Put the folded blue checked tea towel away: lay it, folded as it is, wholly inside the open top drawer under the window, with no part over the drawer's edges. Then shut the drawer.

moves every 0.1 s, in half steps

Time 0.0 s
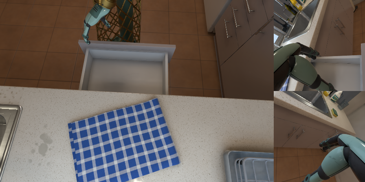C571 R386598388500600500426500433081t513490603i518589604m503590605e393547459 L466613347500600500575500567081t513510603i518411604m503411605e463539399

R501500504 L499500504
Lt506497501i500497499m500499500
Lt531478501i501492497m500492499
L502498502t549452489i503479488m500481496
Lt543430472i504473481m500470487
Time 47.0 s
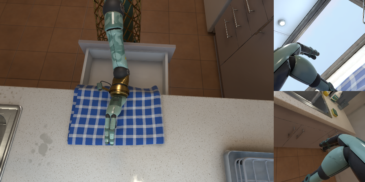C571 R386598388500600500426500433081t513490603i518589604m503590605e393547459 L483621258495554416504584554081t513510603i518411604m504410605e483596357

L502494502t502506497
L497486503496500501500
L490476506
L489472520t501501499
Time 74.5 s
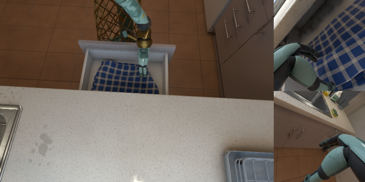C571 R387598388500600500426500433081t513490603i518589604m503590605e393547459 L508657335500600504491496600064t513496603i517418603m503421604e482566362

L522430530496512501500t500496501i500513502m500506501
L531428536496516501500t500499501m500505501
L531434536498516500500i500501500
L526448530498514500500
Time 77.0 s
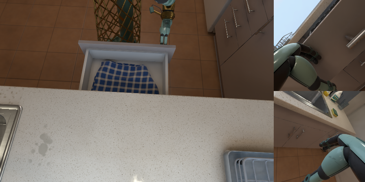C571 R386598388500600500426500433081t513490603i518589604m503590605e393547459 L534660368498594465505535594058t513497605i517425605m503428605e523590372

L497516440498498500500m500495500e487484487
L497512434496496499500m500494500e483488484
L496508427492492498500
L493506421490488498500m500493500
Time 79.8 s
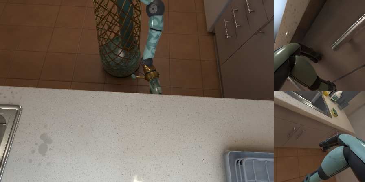C571 R387598388500600500426500433081t513490603i518589604m503590605e393547459 L527666292523574437475567570059t513497605i517428605m504424605e520612375

L500500490i501495500e493518503
L499502485e491518502
L500502502i502491500e502498500
L499504504i503488500e504492499
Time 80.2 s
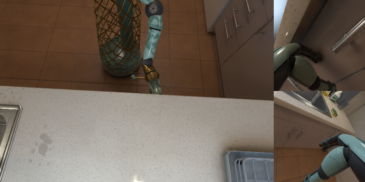C571 R386598389500600500426500433081t513490603i518589604m503590605e393547459 L527666292523574436475568569058t513497605i517429606m504425605e520613376

Li502490499e500498498
Li503489499
Li503488499
Li503488499
L500500500t500505500i503482498m500495500
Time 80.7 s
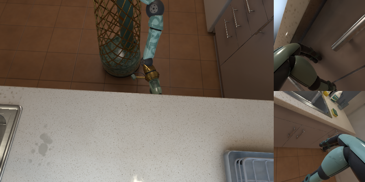C571 R387598388500600500426500433081t513490603i518589604m503590605e393547459 L527666292523574437475567570059t513497605i517428605m504424605e520613376

L500500508i503480497
L501498525i503480497
L502492548i502482496
L503486568
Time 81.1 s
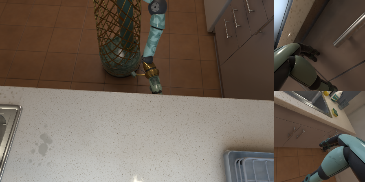C571 R386599387500600501426500433081t513490603i518589604m503590605e393547459 L527666297523574437475567570076t513502605i520409603m504420605e523607375

L503478587500500502500i498506501
L502472593i498511503e454422442
R499500506 L499472584i498511503
L504474564500498498500
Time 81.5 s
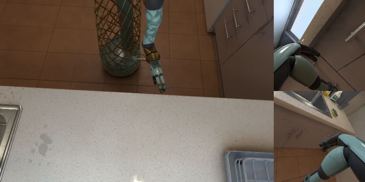C571 R387598388500600500426500433081t513490603i518589604m503590605e393546460 L528662313521574436475567570073t513502605i518415605m504420605e515592366

L504482544
L504488528
hold
hold
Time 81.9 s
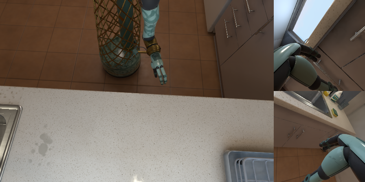C571 R387598388500600500426500433081t513490603i518589604m503590605e393546459 L529659321522574437475567570071t513502605i518419606m504420605e512589364

hold
L499498504
hold
hold
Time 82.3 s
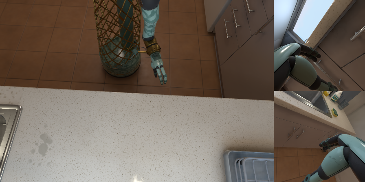C571 R386598388500600500426500433081t513490603i518589604m503590605e393546459 L529659321522574437475567570071t513502605i518419606m504420605e512589364

hold
hold
hold
hold
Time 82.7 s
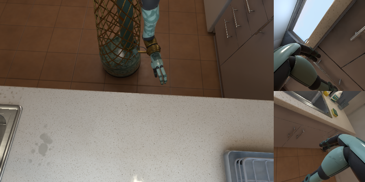C571 R386598388500600500426500433081t513490603i518589604m503590605e393546459 L529659321522574437475567570071t513502605i518419606m504419605e512589364

done
